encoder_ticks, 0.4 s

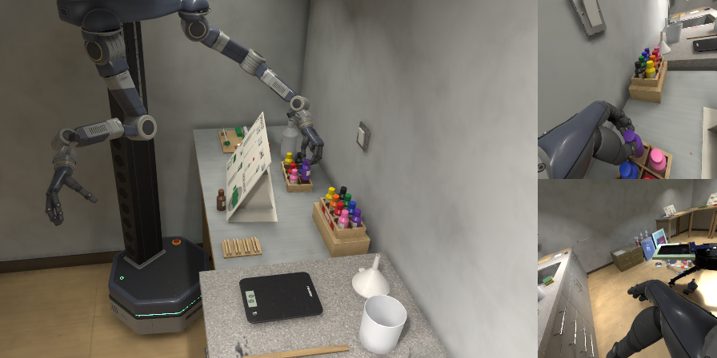R joints -14 18 98 101 29 -60 6, 358 -560 241, 76 7 -64, 9 -100 0, 96, tips 15 -12 123, 21 106 124, 4 106 125, -13 107 122, -28 104 102. L joints 54 56 -91 52 91 -32 -8, 613 306 134, 2 -36 -93, -100 -2 -2, 15, tips 15 -32 125, 23 -62 126, 6 -62 125, -10 -43 56, -22 -42 51. Torso joints 825. Base. Camera 1420 -1107 1067, -48 69 -54, 79 61 6
1891,2255,3159,3198,2377,1367,2112,96,15,-12,123,21,106,124,4,106,125,-13,107,122,-28,104,102,2665,2689,1013,2638,3079,1689,1955,15,15,-32,125,23,-62,126,6,-62,125,-10,-43,56,-22,-42,51,825,0,0,2048

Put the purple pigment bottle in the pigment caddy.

1891,2255,3159,3198,2377,1367,2112,96,15,-12,123,21,106,124,4,106,125,-13,107,122,-28,104,102,2632,2646,1054,2566,3110,1701,1866,0,17,-46,121,22,-54,123,6,-55,122,-10,-43,56,-21,-41,51,825,0,0,2048
